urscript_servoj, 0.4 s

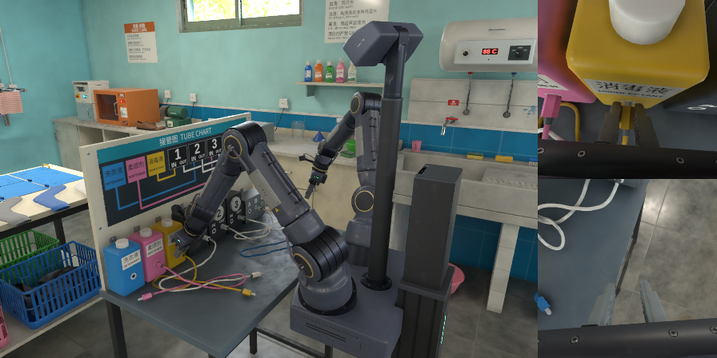R joints 10 15 -31 105 17 40 -76, 419 -428 115, 33 14 -93, 39 -92 0, 30. L joints -20 43 -21 101 -58 9 59, 597 175 56, 56 1 -83, 1 -100 0, 16. Torso joints 516. Base. Camera -293 976 691, 52 -80 -31, -84 -54 -1
servoj([0.1721, 0.2610, -0.5431, 1.8411, 0.2934, 0.7037, -1.3269]) # right
rq_move(184) # right
servoj([-0.3465, 0.7551, -0.3694, 1.7703, -1.0154, 0.1516, 1.0230]) # left
rq_move(217) # left
set_torso([0.516])
set_base([0.000, 0.000, 0.0000])

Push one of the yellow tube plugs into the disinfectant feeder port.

servoj([-0.3408, 0.7565, -0.3623, 1.7668, -1.0137, 0.1567, 1.0185]) # left
rq_move(183) # left
